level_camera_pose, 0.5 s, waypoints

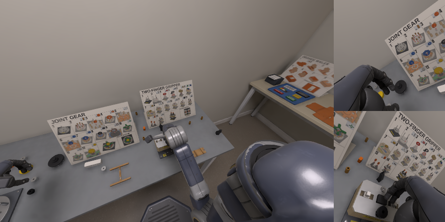R 3 559 323, 0 100 1, -14 -1 99, 42, tips 13 15 124, 24 72 125, 7 72 125, -10 41 65, -22 39 60. L -538 474 120, -8 98 15, 50 17 -85, 25, tips 15 -27 125, 24 -67 126, 6 -67 126, -10 -41 66, -22 -39 60. Base. Head -20 46. Camera 726, 0 72 70, 100 0 0
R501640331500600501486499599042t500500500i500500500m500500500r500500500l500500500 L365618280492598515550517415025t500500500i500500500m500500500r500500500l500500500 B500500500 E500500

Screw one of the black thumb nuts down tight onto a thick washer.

R501640330500600500440500580035t501506500r500499500 L365618280491598515550517415025t499500500
